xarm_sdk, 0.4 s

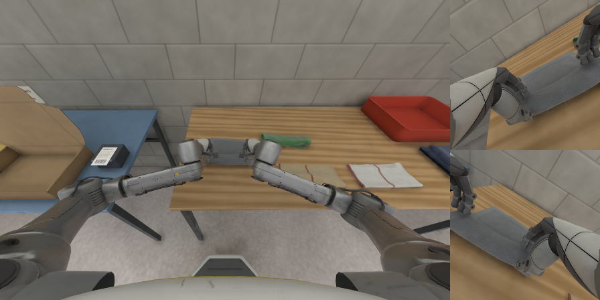R 602 -104 62, 11 14 -98, 99 1 11, 31, tips 15 27 134, 25 74 135, 6 74 135, -11 75 131. L 605 77 61, 11 -14 -98, -99 2 -11, 30, tips 15 -28 134, 24 -74 135, 6 -74 136, -11 -75 132. Base. Head 0 49. Camera 134 0 644, 66 0 -75, 0 -100 0
right.set_servo_cartesian([602.0, -104.1, 61.6, 173.5, -8.0, 91.5])
right.set_gripper_position(251)
right.move_thumb(14.7, 27.1, 133.9)
right.move_index(25.1, 73.9, 135.2)
right.move_middle(6.4, 73.9, 135.0)
right.move_ring(-11.4, 74.7, 131.1)
left.set_servo_cartesian([604.8, 77.3, 60.9, -173.4, -7.8, -92.1])
left.set_gripper_position(249)
left.move_thumb(14.8, -27.5, 134.4)
left.move_index(24.4, -74.0, 135.2)
left.move_middle(6.5, -74.3, 135.5)
left.move_ring(-11.4, -74.7, 131.5)
base.move(0.0, 0.0, 0.0)
head.move(0.1, 48.6)

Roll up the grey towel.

right.set_servo_cartesian([591.9, -103.5, 42.9, 161.6, -7.8, 91.9])
right.set_gripper_position(259)
right.move_thumb(15.1, 26.3, 133.9)
right.move_index(25.1, 74.3, 135.2)
right.move_middle(6.3, 74.3, 135.0)
right.move_ring(-11.4, 75.1, 131.1)
left.set_servo_cartesian([595.8, 76.9, 41.7, -161.6, -8.3, -92.4])
left.set_gripper_position(260)
left.move_thumb(15.1, -26.8, 134.4)
left.move_index(24.4, -74.7, 135.2)
left.move_middle(6.4, -74.9, 135.5)
left.move_ring(-11.4, -75.3, 131.5)
base.move(0.1, 0.0, 0.0)
